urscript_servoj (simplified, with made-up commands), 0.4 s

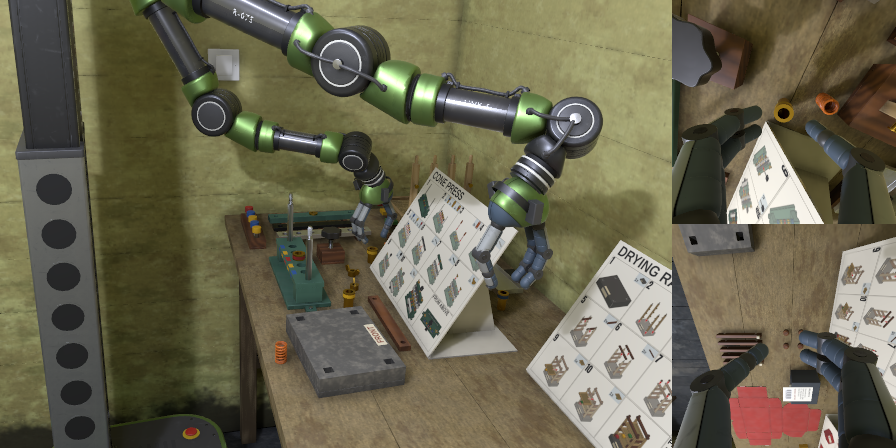R joints 42 64 22 -28 -115 -47, 529 -683 286, 0 0 -100, 100 0 0, 34, tips 0 -26 146, 12 25 147, -12 25 147. L joints -27 23 62 -29 -55 -130, 611 -1 78, 0 0 -100, 98 21 0, 48, tips 0 33 146, 12 -32 147, -12 -32 147. Torso joints 762. Base. Camera -29 -1431 700, 33 87 -36, 94 -33 5
right: servoj([0.7280, 1.1179, 0.3816, -0.4909, -2.0090, -0.8224])
right: rq_move(187)
right: set_thumb([0.000, -0.026, 0.146])
right: set_index([0.012, 0.025, 0.147])
right: set_middle([-0.012, 0.025, 0.147])
left: servoj([-0.4716, 0.3930, 1.0862, -0.5136, -0.9679, -2.2702])
left: rq_move(158)
left: set_thumb([0.000, 0.033, 0.146])
left: set_index([0.012, -0.032, 0.147])
left: set_middle([-0.012, -0.032, 0.147])
set_torso([0.762])
set_base([0.000, 0.000, 0.0000])

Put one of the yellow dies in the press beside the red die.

right: rq_move(185)
right: set_thumb([0.000, -0.027, 0.146])
left: servoj([-0.4602, 0.4133, 0.9502, -0.4910, -0.7947, -2.3541])
left: rq_move(179)
left: set_thumb([0.000, 0.029, 0.146])
left: set_index([0.012, -0.028, 0.147])
left: set_middle([-0.012, -0.028, 0.147])
